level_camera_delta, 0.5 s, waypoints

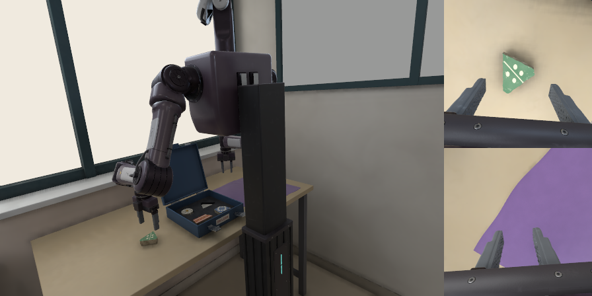R -3 504 1488, 0 100 0, 100 0 -6, 41. L -344 521 927, 0 100 1, 80 0 -60, 89. Base. Camera 612, -2 23 97, 100 7 0

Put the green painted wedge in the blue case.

R500500500 L502518501499498500495 B500500500
